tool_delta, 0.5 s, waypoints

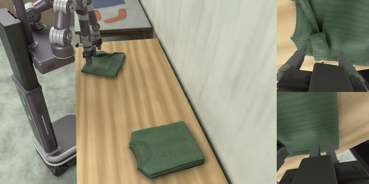R -324 1094 1530, 0 100 -1, -21 -1 -98, 20. L -287 1092 1692, 0 100 0, -22 -1 -98, 93. Base. Camera 1955, 3 67 75, 100 -4 0

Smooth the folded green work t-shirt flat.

R500500530 L500498517
